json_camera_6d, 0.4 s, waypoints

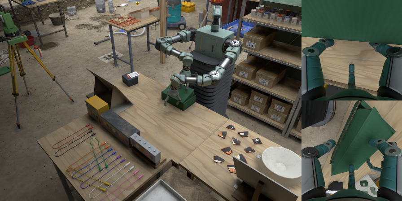R 273 -121 2004, -7 86 51, -71 32 -62, 94, tips 0 -53 147, 49 26 147, -49 28 146. L 160 10 1957, -14 71 69, 95 29 -11, 96, tips 0 56 147, 48 -29 147, -48 -28 147. Base. Camera 2030, -4 -80 -60
{"right": {"position": [0.273, -0.121, 2.004], "rotation": [0.698, 0.408, -0.588, -0.713, 0.319, -0.625], "gripper": 0.094, "thumb": [0.000, -0.053, 0.147], "index": [0.049, 0.026, 0.147], "middle": [-0.049, 0.028, 0.146]}, "left": {"position": [0.160, 0.010, 1.957], "rotation": [0.278, -0.638, 0.718, 0.951, 0.288, -0.112], "gripper": 0.096, "thumb": [0.000, 0.056, 0.147], "index": [0.048, -0.029, 0.147], "middle": [-0.048, -0.028, 0.147]}, "base": [0.000, 0.000, 0.000]}

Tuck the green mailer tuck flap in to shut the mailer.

{"right": {"position": [0.278, -0.133, 2.001], "rotation": [0.698, 0.411, -0.586, -0.716, 0.385, -0.583], "gripper": 0.096, "thumb": [0.000, -0.056, 0.146], "index": [0.048, 0.028, 0.147], "middle": [-0.048, 0.028, 0.147]}, "left": {"position": [0.160, 0.010, 1.957], "rotation": [0.276, -0.638, 0.718, 0.951, 0.287, -0.111], "gripper": 0.096, "thumb": [0.000, 0.056, 0.147], "index": [0.048, -0.029, 0.147], "middle": [-0.048, -0.028, 0.147]}, "base": [0.000, 0.000, 0.000]}
